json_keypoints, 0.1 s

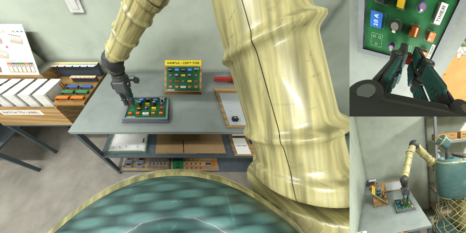R 653 212 90, -1 -1 -100, -100 8 1, 11. Base. Camera 128 -6 554, 65 -5 -76, -7 -100 0
{"arm": {"points": [653.5, 213.2, 209.9, 668.3, 211.0, 89.8, 637.2, 213.7, 90.0]}, "base": [0.0, 0.0, 0.000]}

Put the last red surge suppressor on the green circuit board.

{"arm": {"points": [653.5, 212.2, 204.3, 663.0, 210.4, 84.3, 642.7, 212.1, 84.4]}, "base": [0.0, 0.1, 0.000]}
